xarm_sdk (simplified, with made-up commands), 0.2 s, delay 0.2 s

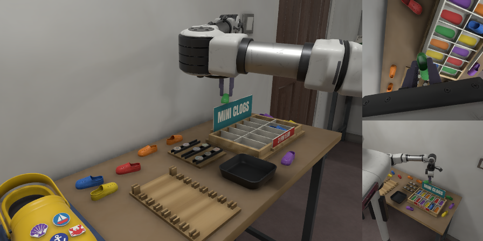R 639 -370 165, 1 0 -100, -98 -17 -1, 20. Base. Camera 403 514 385, 40 -85 -33, -91 -41 -3
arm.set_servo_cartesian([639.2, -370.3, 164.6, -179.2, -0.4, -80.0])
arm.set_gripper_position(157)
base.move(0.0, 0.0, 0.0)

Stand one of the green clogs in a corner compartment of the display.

arm.set_servo_cartesian([580.7, -301.2, 128.3, -179.9, 0.1, -43.9])
arm.set_gripper_position(0)
base.move(-0.2, 0.0, 0.0)
